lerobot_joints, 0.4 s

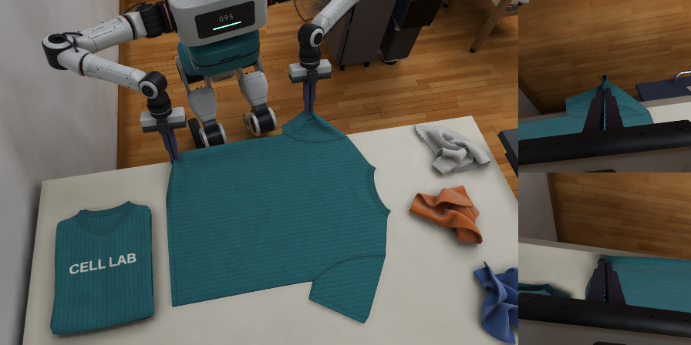R joints 124 63 -118 118 -94 77 -114, 476 -306 842, 34 -7 -94, 20 98 0, 3. L joints 127 48 -121 122 -88 65 -120, 459 184 840, 34 -6 -94, 19 98 0, 5. Torso joints 197. Base. Camera 1138 -237 1871, -43 15 -89, 35 94 -2
{"right_j1.pos": 124.5, "right_j2.pos": 62.7, "right_j3.pos": -118.3, "right_j4.pos": 118.2, "right_j5.pos": -93.7, "right_j6.pos": 76.7, "right_j7.pos": -114.5, "right_grip.pos": 3, "left_j1.pos": 127.5, "left_j2.pos": 47.5, "left_j3.pos": -121.0, "left_j4.pos": 122.2, "left_j5.pos": -87.9, "left_j6.pos": 65.3, "left_j7.pos": -119.8, "left_grip.pos": 4, "t1.pos": 196.7, "forward.pos": 0.0, "left.pos": 0.0, "turn_left.pos": 0.0}

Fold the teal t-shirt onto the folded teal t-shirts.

{"right_j1.pos": 125.1, "right_j2.pos": 64.3, "right_j3.pos": -118.0, "right_j4.pos": 122.0, "right_j5.pos": -93.8, "right_j6.pos": 78.1, "right_j7.pos": -112.4, "right_grip.pos": 1, "left_j1.pos": 128.6, "left_j2.pos": 49.7, "left_j3.pos": -121.0, "left_j4.pos": 125.8, "left_j5.pos": -88.1, "left_j6.pos": 66.4, "left_j7.pos": -118.4, "left_grip.pos": 3, "t1.pos": 196.7, "forward.pos": 0.0, "left.pos": 0.0, "turn_left.pos": 0.0}
